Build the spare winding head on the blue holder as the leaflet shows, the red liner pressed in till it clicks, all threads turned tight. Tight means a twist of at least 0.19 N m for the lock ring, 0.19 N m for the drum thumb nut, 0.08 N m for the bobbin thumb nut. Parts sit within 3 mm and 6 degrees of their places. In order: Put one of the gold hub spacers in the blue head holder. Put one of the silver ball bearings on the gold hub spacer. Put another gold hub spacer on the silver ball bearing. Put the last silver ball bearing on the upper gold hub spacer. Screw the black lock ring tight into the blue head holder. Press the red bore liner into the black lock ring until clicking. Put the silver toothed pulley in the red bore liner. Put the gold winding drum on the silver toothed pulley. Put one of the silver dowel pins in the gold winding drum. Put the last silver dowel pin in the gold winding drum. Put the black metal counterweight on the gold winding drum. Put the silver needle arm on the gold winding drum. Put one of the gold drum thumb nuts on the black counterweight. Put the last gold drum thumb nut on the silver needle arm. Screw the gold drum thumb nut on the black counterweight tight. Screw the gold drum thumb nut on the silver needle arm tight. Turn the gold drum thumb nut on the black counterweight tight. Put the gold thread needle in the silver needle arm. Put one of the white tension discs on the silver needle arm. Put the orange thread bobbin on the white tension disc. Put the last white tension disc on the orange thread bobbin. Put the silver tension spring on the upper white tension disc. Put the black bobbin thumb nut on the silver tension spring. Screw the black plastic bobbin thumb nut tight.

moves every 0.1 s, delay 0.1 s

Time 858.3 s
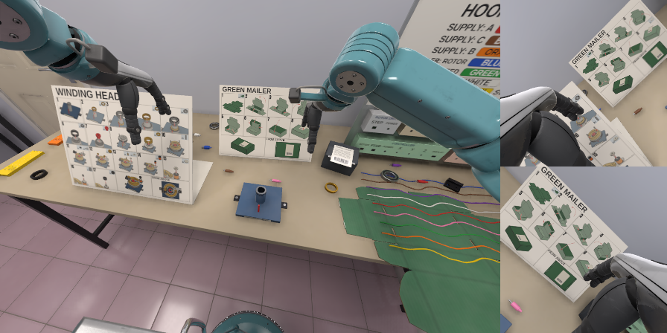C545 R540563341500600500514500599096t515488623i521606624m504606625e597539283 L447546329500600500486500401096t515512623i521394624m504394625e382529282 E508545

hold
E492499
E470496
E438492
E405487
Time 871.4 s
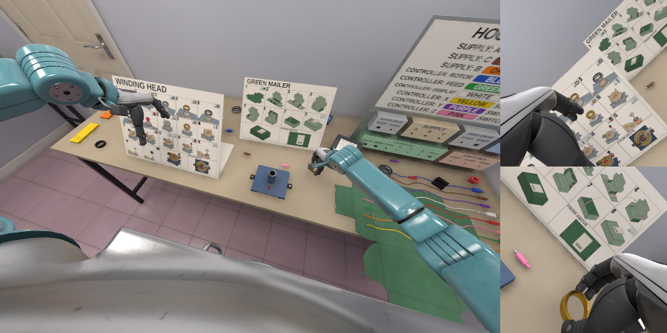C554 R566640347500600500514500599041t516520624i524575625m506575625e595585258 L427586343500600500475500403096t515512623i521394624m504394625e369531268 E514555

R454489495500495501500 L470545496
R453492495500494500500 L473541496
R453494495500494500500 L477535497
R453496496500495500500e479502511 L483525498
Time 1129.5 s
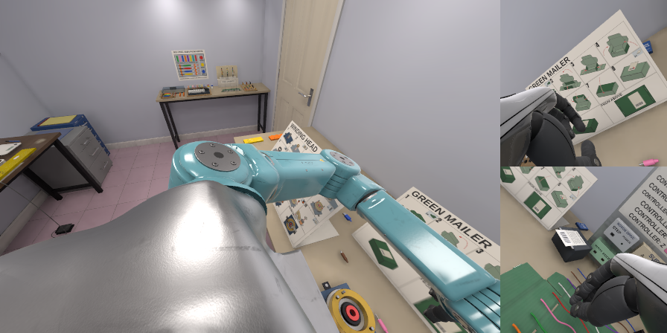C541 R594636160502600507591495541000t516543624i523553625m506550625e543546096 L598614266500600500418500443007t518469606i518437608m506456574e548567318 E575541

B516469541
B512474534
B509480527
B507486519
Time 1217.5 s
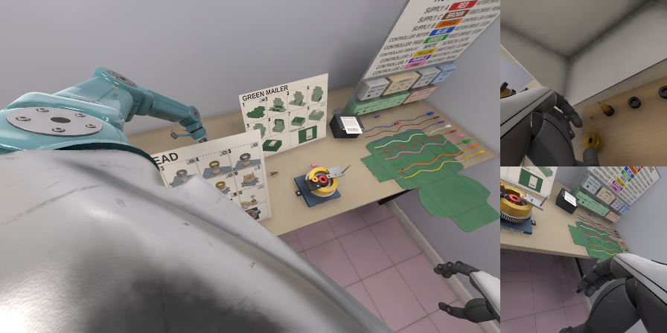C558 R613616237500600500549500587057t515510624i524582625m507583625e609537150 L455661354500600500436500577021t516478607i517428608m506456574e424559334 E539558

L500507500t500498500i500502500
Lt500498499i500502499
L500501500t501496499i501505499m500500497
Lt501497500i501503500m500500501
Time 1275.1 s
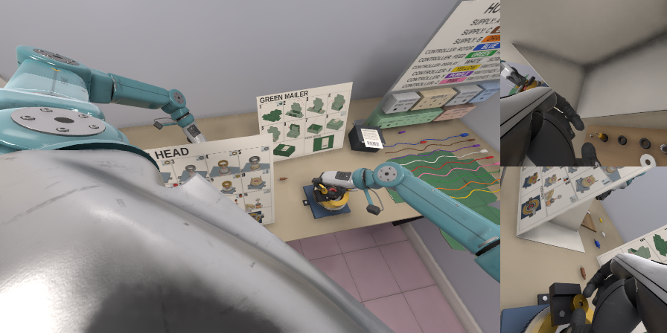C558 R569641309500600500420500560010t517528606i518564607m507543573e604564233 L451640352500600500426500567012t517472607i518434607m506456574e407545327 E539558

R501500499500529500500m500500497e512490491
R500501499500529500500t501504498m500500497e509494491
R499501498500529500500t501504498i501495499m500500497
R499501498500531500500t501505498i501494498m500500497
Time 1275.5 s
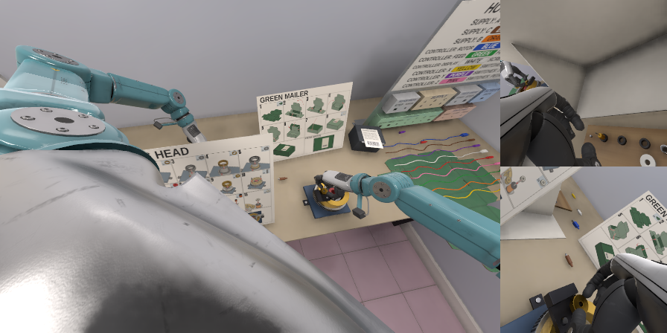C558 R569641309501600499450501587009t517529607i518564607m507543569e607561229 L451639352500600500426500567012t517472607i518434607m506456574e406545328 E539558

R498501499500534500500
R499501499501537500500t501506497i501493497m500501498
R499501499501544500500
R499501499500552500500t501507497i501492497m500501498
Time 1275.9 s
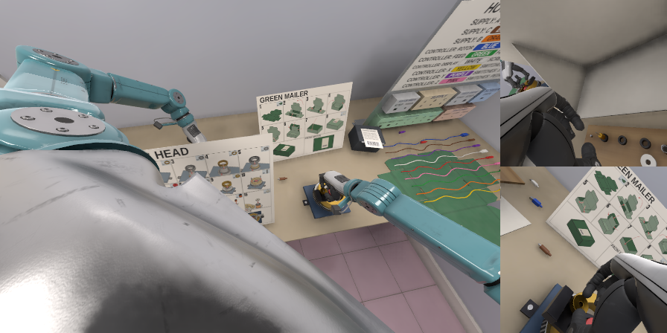C558 R569641309500600500498500600010t517529607i518564608m507544566e604573224 L451639352500600500426500567012t517472607i518434607m506456574e406545328 E539558

R499501500500557500500t502508496i502491496m500500498e467532511
R498501500500558499500
R498501500500557499500m500500498
R498501500500556500500t502507497i501492497e453515528
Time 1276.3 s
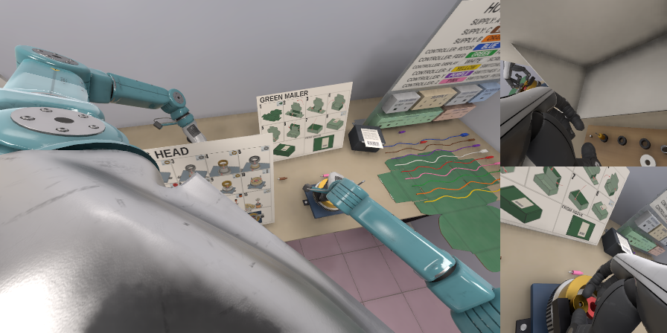C558 R569640309500600500571500570010t517529607i518564608m507544564e588585231 L451639352500600500426500567012t517472607i518434607m506456574e406545328 E539558

R498501500500548500500t501503499i500497499m500501500
R498501500499536499500t500499500i499500500m500500501
R498501500499512499500i500501500
R499501500499488500500t500497500i500502500
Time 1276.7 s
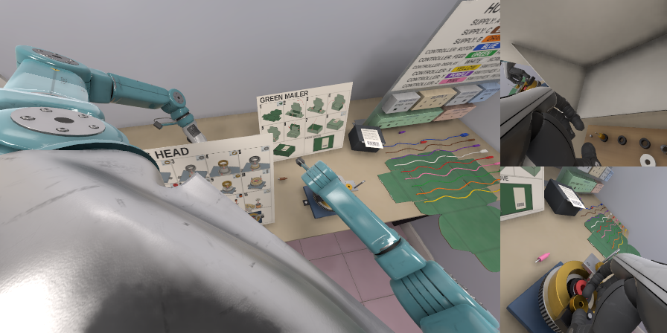C558 R569641308500600500598500517010t516529607i518564608m507545564e576587238 L451639352500600500426500567012t517472607i518434607m506456574e406545328 E539558

R500500500500466500500t500497500i500503500e530495483
R501500501500451500500t500496500i500504500
R501500500499445500500m500499502
R500500500499443500500t500499500i499502500m500499505e544479476
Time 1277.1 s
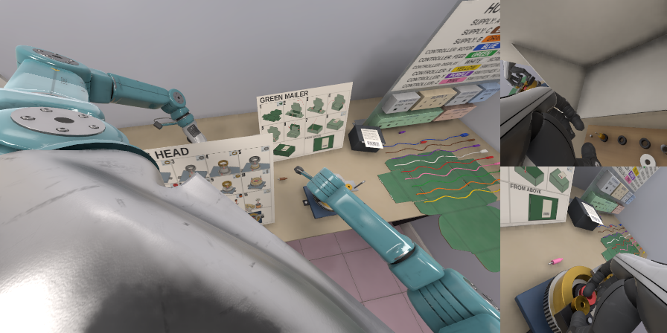C558 R569641309501600500576500565016t517525607i518568608m507545564e591584229 L451639352500600500426500567012t517472607i518434607m506456574e406545328 E539558

R500500500500442501500m500500506
R501500500500443501500m500500506e534468488
R501499501500449501500m500500505
R501499501500457501500
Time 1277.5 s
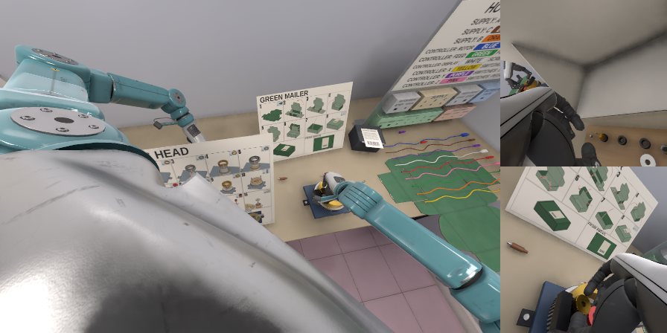C558 R569641309501600499505501600017t517525607i517569608m507544571e604571224 L451639352500600500426500567012t517472607i518434607m506456574e406545328 E539558

R500500501500461501500t500502500i500498500m500500502
R501499502500465501500t501505500i501495500
R502498503500470501500
R502499503500473500500i501495500
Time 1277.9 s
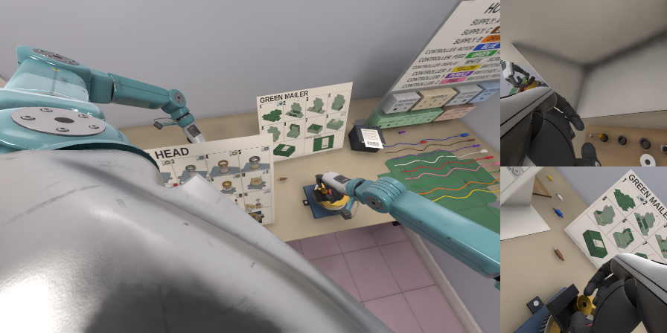C558 R569641309501600499452501588012t517527607i517566608m507544574e607560231 L451640352500600500426500567012t517472607i518434607m506456574e406545328 E539558

R500500502500473500500i500500499
R500500501500472500500t500497499i500499499e488518504
R499500500500472501500t499501498i500496498m500500499
R500500500500487500500t500502498m500500497
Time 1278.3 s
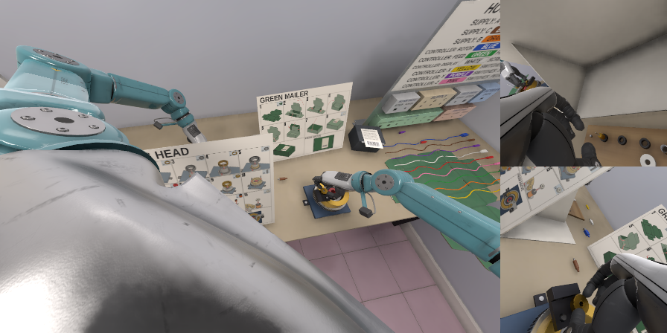C558 R569641309500600500422500563011t518528606i518564607m507544574e603565234 L451639352500600500426500567012t517472607i518434607m506456574e406545328 E539558

R500501500500509500500t500502499
R501501499500524499500t500503499i500496499m500500497
R501501499500528500500t500503499i501495499m500500497
R500501499500529500500t501504498i501494498m500500497
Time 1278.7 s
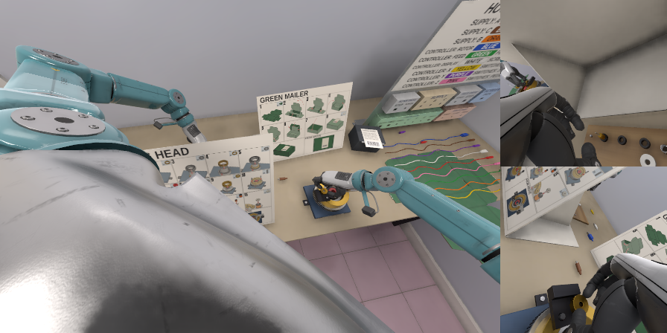C558 R569641310501600499432501573010t517529606i518564607m507544570e606562231 L451639352500600500426500567012t517472607i518434607m506456574e407545328 E539558

R500501499500529500500i501493498m500500497
R499501498501530501500
R498501498501534501500t502505498i501492497m500500497
R498501499500537500500
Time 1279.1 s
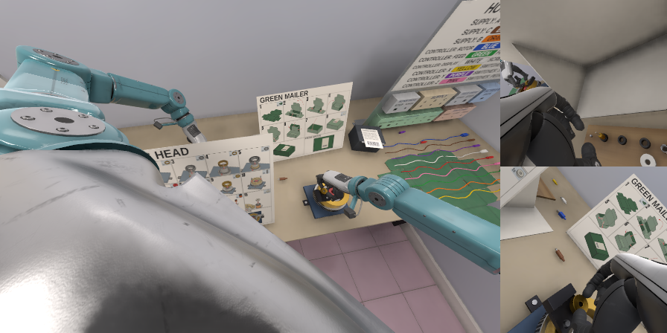C558 R569641309500600500468500595009t516529606i518564608m507544567e607565227 L451639352500600500426500567012t517472607i518434607m506456574e406545328 E539558

R499501499500542500500t503506497i502491496m500501498
R499501499501550500500
R499501499501556500500t503507497m500501498e468534508
R498501500500558499500
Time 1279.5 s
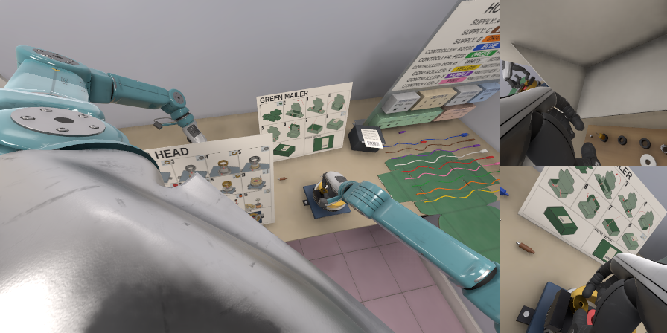C558 R569641309499600500532500595010t515529607i519564608m507545565e598579225 L451639352500600500426500567012t517472607i518434607m506456574e406545328 E539558

R499501499500558499500
R499501499500558499500t504507497e453517528
R500501498500551499500t502503498i500496498
R500501497500540499500t500500499i500501500
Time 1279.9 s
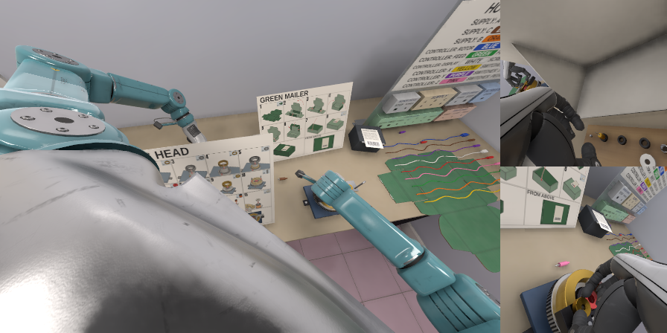C558 R568640309500600500591500542010t516529607i519563608m507545563e581586236 L451639352500600500426500567012t517472607i518434607m506456574e407545327 E539558

R500501496499525500500t498499500
R501501495499512500500t498497501i499504501
Rt499496501i499504501
R502501495t499496500i499505501
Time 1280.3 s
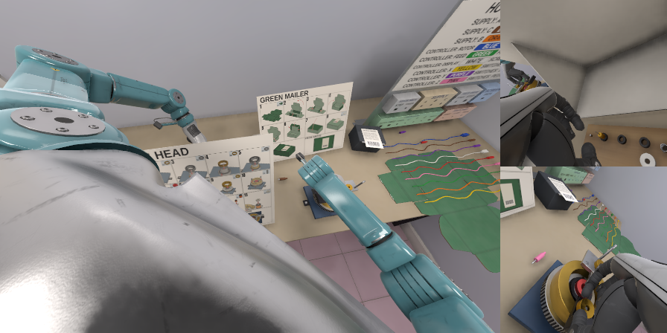C558 R568640309500600500599500512012t515528607i519564608m507545563e575587239 L451639352500600500426500567012t517472607i518434607m506456574e407545327 E539558

Rt500497500i499504500m500500502
R500500501500497500500t501499500m500499506
R500500501500487500500t502500500m500498507
R501500501500475500500m500499507e523497488
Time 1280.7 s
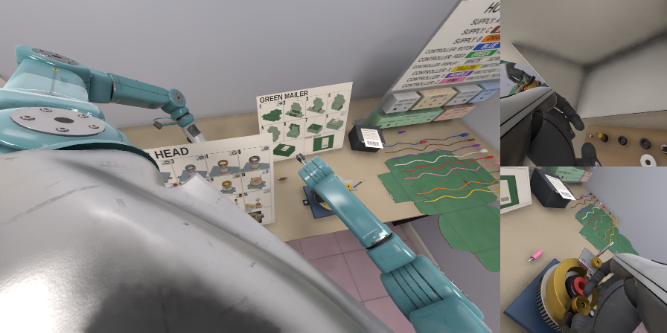C558 R569641308500600500599500516017t515525607i518569608m507544567e577587238 L451639352500600500426500567012t517472607i518434607m506456574e407545327 E539558

R501500501500460500500i499500500m499500505
R501500501500449500500m499500504
R500500500500444500500e546482473
R500500500500443501500
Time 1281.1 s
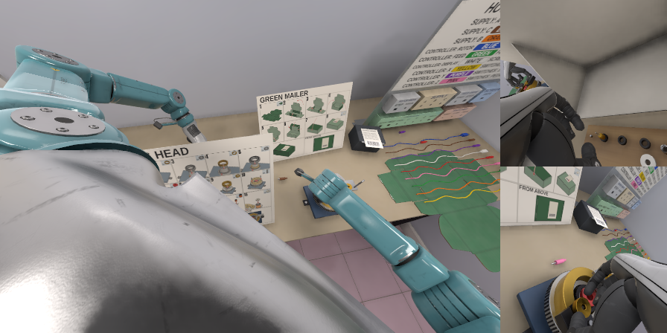C558 R569641309501600499572500569016t516525607i517569608m506543573e592583229 L451639352500600500426500567012t517472607i518434607m506456574e406545328 E539558

R501500500500443501500
R500500500500445501500e531468491
R500499501500452501500
R501499502500459501500
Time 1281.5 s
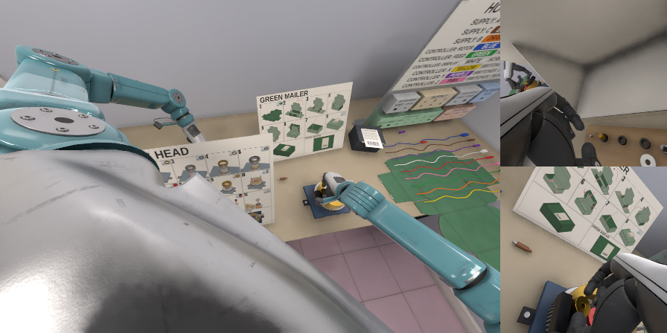C558 R569641309501600499500501600016t516525607i517569608m506543574e605570225 L451639352500600500426500567012t517472607i518434607m506456574e406545328 E539558

R501499501500463501500t501503500i501497500
R501499502501467501500t501505500i501495500
R502499503501472501500i501494500
R501499503500474500500t500500499i500495500
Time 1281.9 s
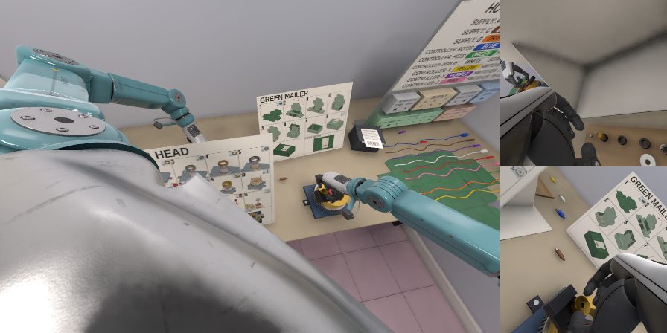C558 R569641309501600500451501587012t517528607i518566608m506543574e607560231 L451639352500600500426500567012t517472607i518434607m506456574e406545328 E539558

R500499502500473500500t499497500i500494500
R499499502500472501500t500498499i500499499e487519505
R499500500499473501500t500503499i501496498m500500499
R499501499500490500500t501505499i501496498m501500498
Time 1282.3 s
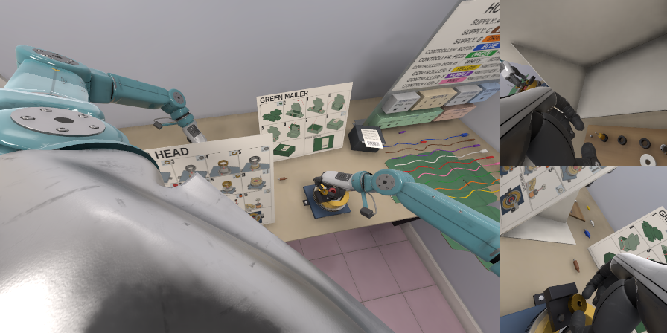C558 R569641309500600500421500562011t517526606i518562608m506543574e603565234 L451639352500600500426500567012t517472607i518434607m506456574e406545328 E539558

R500501500500512500500m501500497
R501501499500525500500m500500497
R500501499500528500500t501504498i501495497m500500497
R499501499500529500500i501494497m500500497
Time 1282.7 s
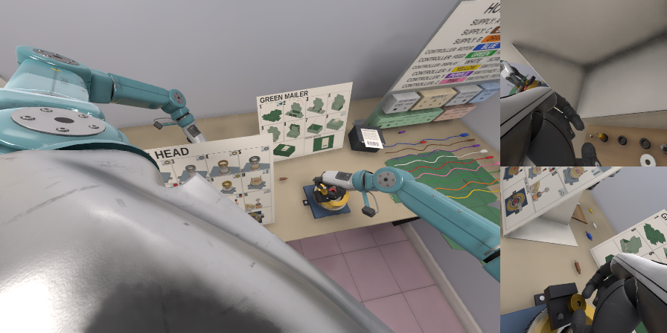C558 R569641309500600500433500574009t516529607i518562608m506543571e606562231 L451639352500600500426500567012t517472607i518434607m506456574e406545328 E539558

R498501498500529500500t502505497m500500497e506499492
R497501498500531501500
R497501499500534501500t504506497i501492497m500501498
R498501499501537500500
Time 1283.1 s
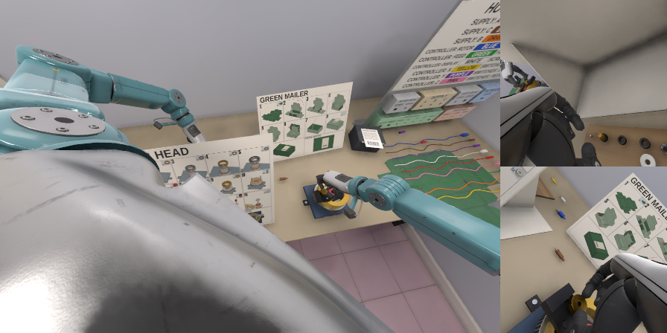C558 R569641309500600499470501595009t514529607i518563608m506543567e607565227 L451639352500600500426500567012t517472607i518434607m506456574e406545328 E539558

R497501499501544500500t505507496i501491496m500501498
R496501500501552500500e475535500
R495500500501556500500m500500497e467531511
R494499501501557500500e460527520
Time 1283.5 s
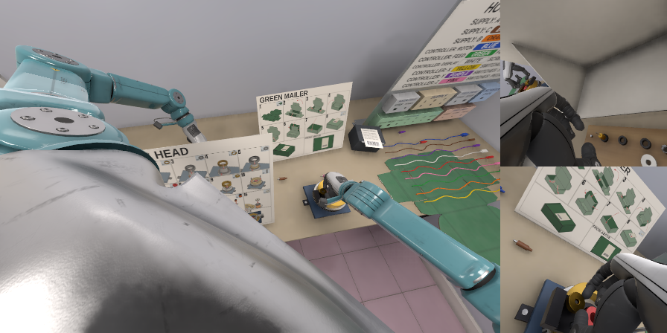C558 R570641308500600499535501594007t513530606i518561607m506544565e598579226 L451639352500600500426500567012t517472607i518434607m506456574e406545328 E539558

R492499502501558499500t506508497i501492497m500501498e454523526
R491499504501557499500t505506498e450518531
R491498505502549499500t502502500i500498500e454511529
R491498506501537499500t502497501i500502500m500499501e463504524
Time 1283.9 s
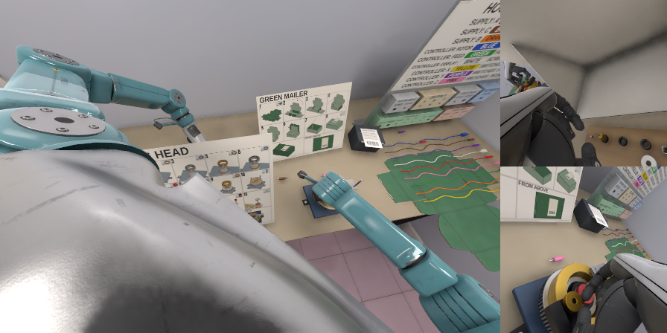C558 R570641307500600499592501539001t511535604i519557606m506545563e581586236 L451639352500600500426500567012t517472607i518434607m506456574e406545328 E539558

R492498506501514500500t503495501i500504500
R493498506501490500500t507496503i500502502m500499506
R496498506501468500500t509502501i500496500m500499509
R499499505501453500500t507508498i501491497m500500505e538490478
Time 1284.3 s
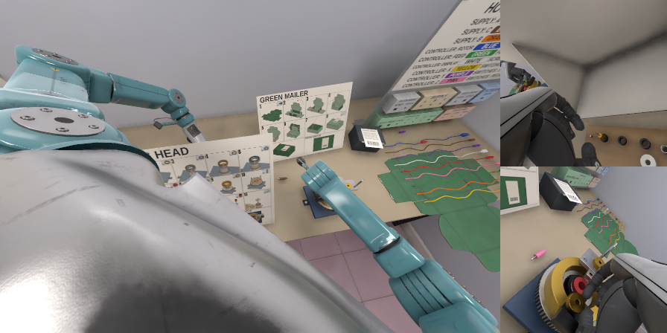C558 R569641308500600499595501530007t511531606i518562608m506544566e582586235 L451639352500600500426500567012t517472607i518434607m506456574e406545328 E539558

R499500504501453500500t506510496i502487494m500501499e538487479
R498500505501462500500t503510495m500500497e529487484
R495500505501476501500t500511495m500500497
R493500504501489501500m500500497
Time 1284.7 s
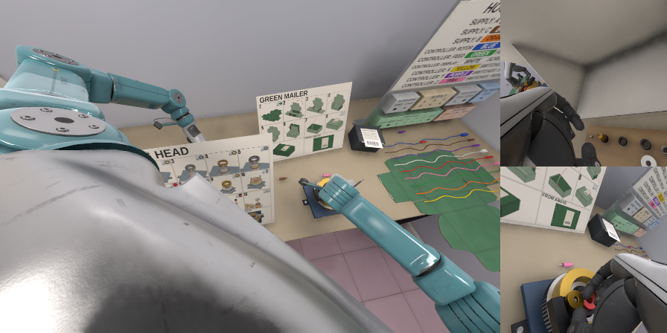C558 R570641308501600499563500577007t517531607i518561609m506544568e594582227 L451639352500600500426500567012t517472607i518434607m506456574e406545328 E539558

R493499504
hold
Rt499511495m500501497
Rt500507497i502492496m500500499
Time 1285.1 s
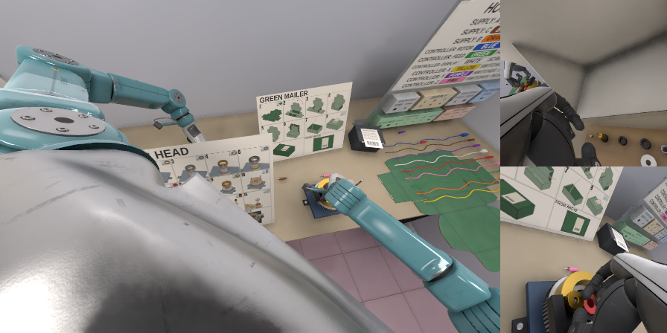C558 R570641308501600499560500580007t516531607i518561609m506544565e595581227 L451639352500600500426500567012t517472607i518434607m506456574e406545328 E539558

Rt500502499i500498499m500500501
Rt501499500i500501500
Rt501498500i500502500
Rt502497501i500502500
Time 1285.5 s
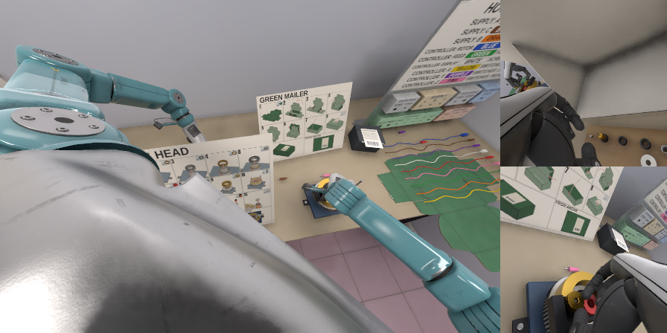C558 R570641308500600500560500580008t514531607i518563609m506544565e594581227 L451639352500600500426500567012t517472607i518434607m506456574e406545328 E539558

Rt501497501i500502500
Rt500493501i499507499m500499502
Rt500491499i499510498m500499505
Rt501494499i499508498m500500506
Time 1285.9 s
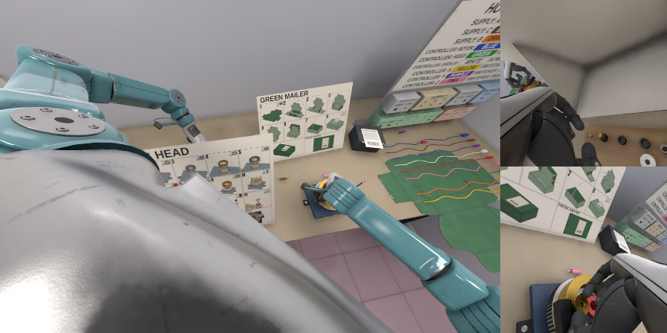C558 R569641309500600500559500581015t515525608i517568609m506544567e594582227 L451639352500600500426500567012t517472607i518434607m506456574e406545328 E539558

R500500500t501499498i500503499m500500506
Ri500499500
hold
Rm500500501
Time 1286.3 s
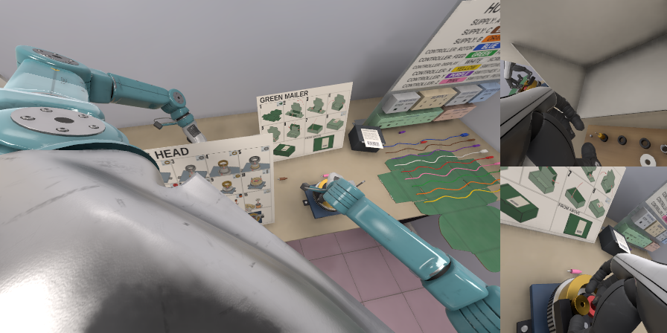C558 R569641309500600500559500581020t516522606i517572608m506543574e594582227 L451639352500600500426500567012t517472607i518434607m506456574e406545328 E539558

Ri500499500
R500498500
R500494500
R501490501500498500500
R504487501500494500500t500502500i500497499m500500499
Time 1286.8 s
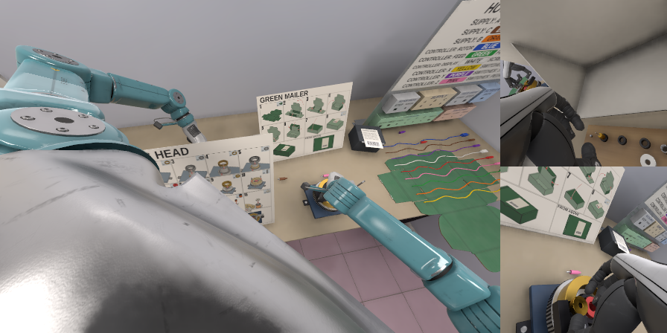C558 R569638309500600500558500581020t516523606i517571608m506543574e595581227 L451639352500600500426500567012t517472607i518434607m506456574e406545328 E539558

R506486501500489500500t501500500i500499500m500500501
R509487502500483500500t500502500i500498500m500500499
R513489503500477500500t501500500i500501500m500500501
R515492503500473500500
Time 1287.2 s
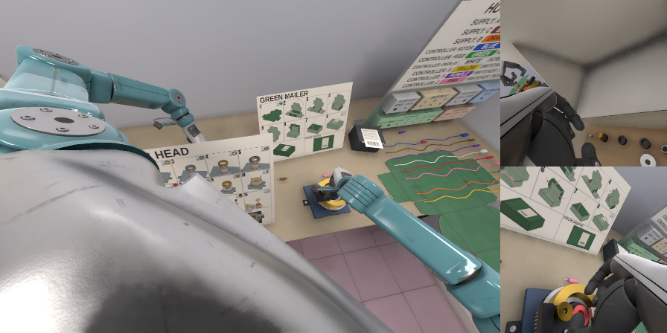C558 R573633310500600500538500593018t517524606i517570607m506543574e602575224 L451639352500600500426500567012t517472607i518434607m506456574e406545328 E539558

R516494503499470500500i500501500e521475492
R517495503499469501500e519472496
R517496504500469501500e516473499
R517497504500470501500
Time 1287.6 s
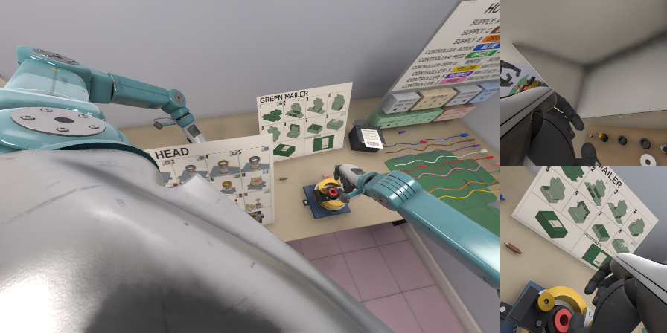C558 R579631311500600499494501600018t517523606i517571607m506543574e610565222 L451640352500600500426500567012t517472607i518434607m506456574e407545328 E539558

R518497504500470500500
R518498504500470500500
R516499504500471500500
R514499504500473501500
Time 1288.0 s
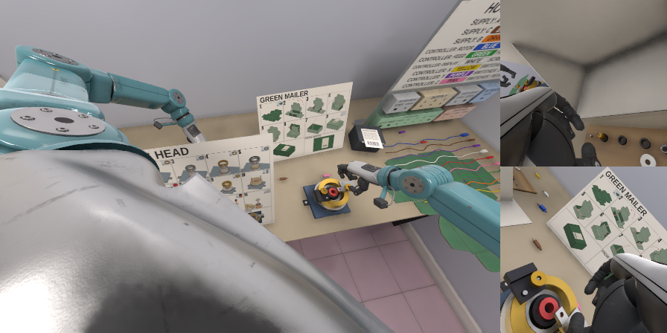C558 R587630312501600499453501588018t517523606i517571607m506543574e611559226 L451639352500600500426500567012t517472607i518434607m506456574e406545328 E539558

R511500503500477501500
R507501502500483500500
R504501501500489500500
hold
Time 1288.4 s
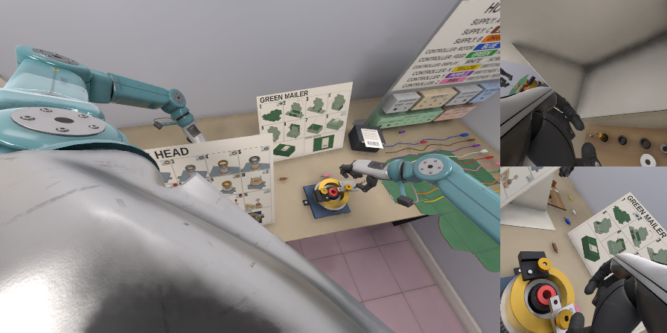C558 R590630313500600500432500574018t517523606i517571607m506543574e607561230 L451639352500600500426500567012t517472607i518434607m506456574e406545328 E539558

R501500500
hold
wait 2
Re499505499
R499500500500499500500e496512497
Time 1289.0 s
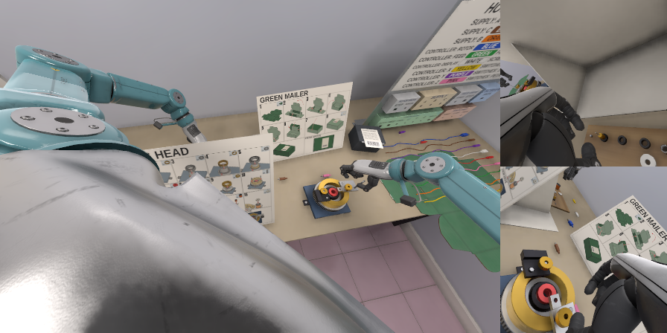C558 R591630313500600500432500573018t517523606i517571607m506543574e607562230 L451639352500600500426500567012t517472607i518434607m506456574e406545328 E539558

R499500500e492518496
Re490520496
Re489520496
Re489519497
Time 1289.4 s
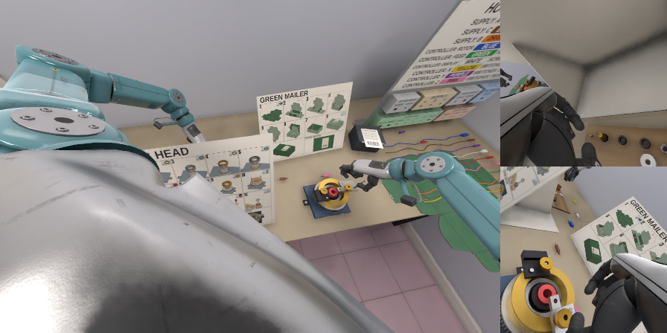C558 R590630313499600500431500572018t517523606i517571607m506543574e603570229 L451639352500600500426500567012t517472607i518434607m506456574e406545328 E539558

Re487518499
Re485518500
Re484518501
Re483517502
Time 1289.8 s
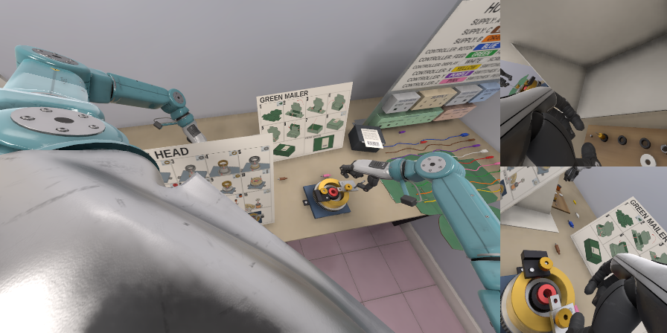C558 R590630313499600500431500572018t517523606i517571607m506543574e597578229 L451639352500600500426500567012t517472607i518434607m506456574e406545328 E539558

Re482515503
R500500500
hold
hold
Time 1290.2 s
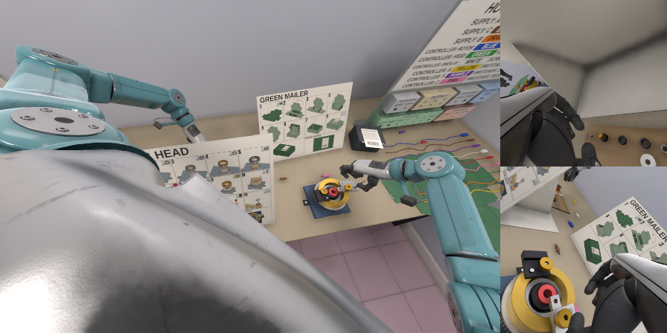C558 R591630313499600500431500572018t517523606i517571607m506543574e593582230 L451639352500600500426500567012t517472607i518434607m506456574e406545328 E539558

hold
R501502500
R502505499
R503508499
R503511498501500499500
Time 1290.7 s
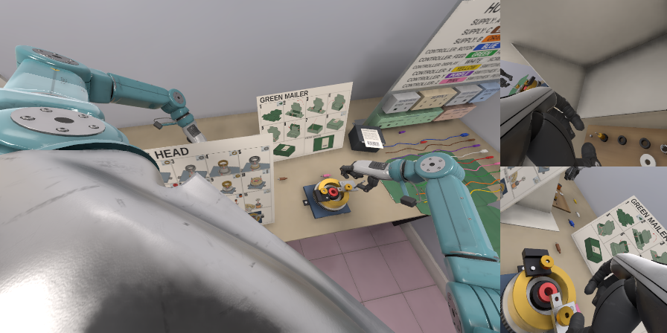C558 R591632313500600500431500572018t517523606i517571607m506543574e592582230 L451639352500600500426500567012t517472607i518434607m506456574e406545328 E539558

R502512499
R502513499
R501512500
R500511500
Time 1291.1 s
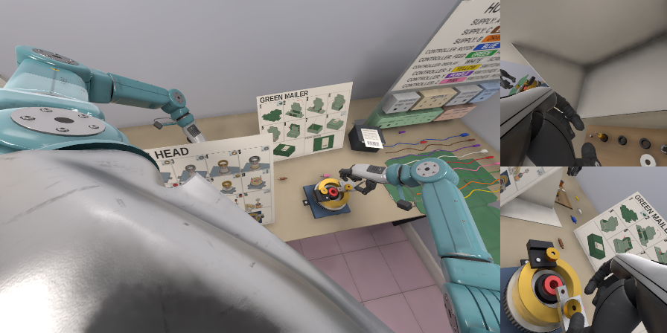C558 R592637313500600501431500572018t517523606i517571607m506543574e591583230 L451639352500600500426500567012t517472607i518434607m506456574e406545328 E539558

R500508500t499502500i500498500m500500499
R500506500t500501500i500499500m499500500
Rt500502500i500498500m500500499
Rt500500501i500500501m500500501
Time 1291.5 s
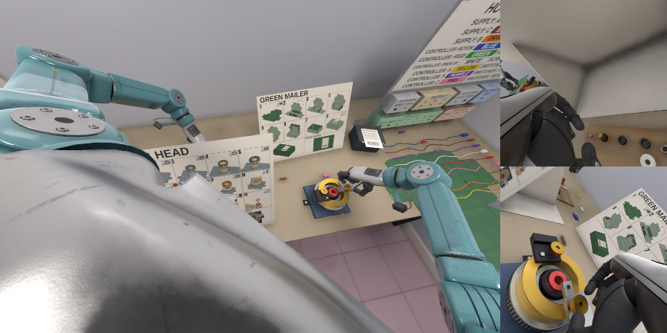C558 R592640313500600500431500572017t517524606i517569607m506543574e591583230 L451639352500600500426500567012t517472607i518434607m506456574e406545328 E539558

Rt500502500i500498500
Rt500504500i500495500
Ri501495500
Rt501504500i501495500
Ri501495500
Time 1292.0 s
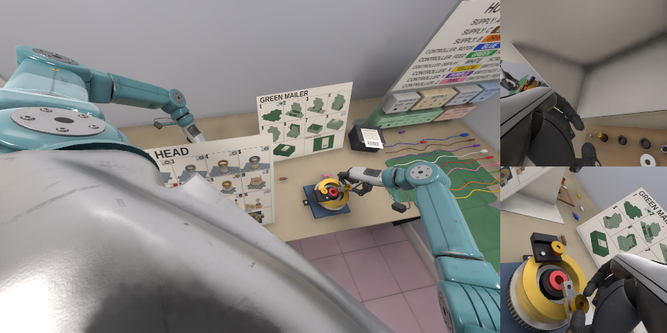C558 R592640313500600500431500572011t517528606i518565608m506543575e591583230 L451639352500600500426500567012t517472607i518434607m506456574e406545328 E539558

Rt500502500i500499500
Rt500500499i500497499m500500499
Rt500501499i500497498m500500497
Rt500503499i501495498
R500501499t500503499m500500497
Ri501495498m500500497
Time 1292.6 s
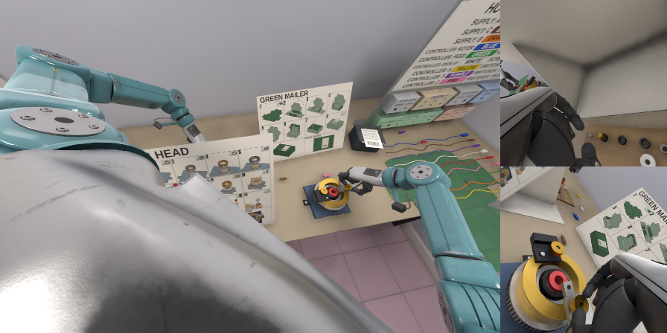C558 R592640313501600501431500572009t517529606i518564608m506543572e591583230 L451639352500600500426500567012t517472607i518434607m506456574e406545328 E539558

Rt500503499i501494498m500500497
Rt500504498m500500497
Ri501493497m500500497
hold
Rt500505497i501492496m500501498
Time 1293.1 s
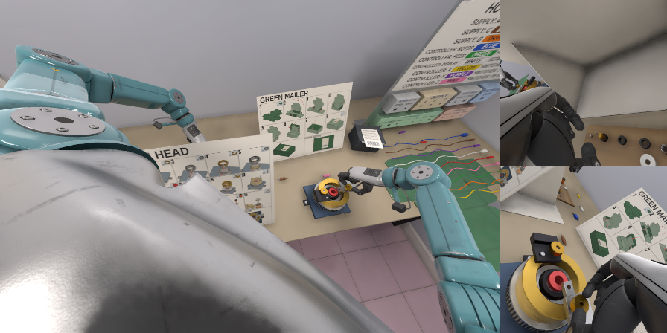C558 R592640313500600501431500572009t517529606i518564608m506543567e591583230 L451639352500600500426500567012t517472607i518434607m506456574e406545328 E539558

R500502500500506500500
R500502499500517500500t501507497i502491496m500501498
R501502499500531500500e494521475
R500502499499545500500i502490495m500500497
